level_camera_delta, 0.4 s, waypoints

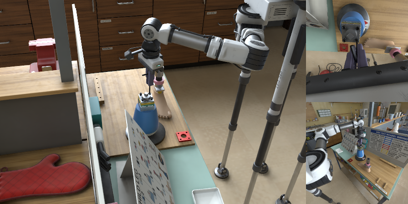R 10 800 1143, -1 100 1, -50 -1 86, 4. Base. Camera 1865, 2 62 79, 100 -3 0

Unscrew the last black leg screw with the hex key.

R500508499500515500496 B500500500
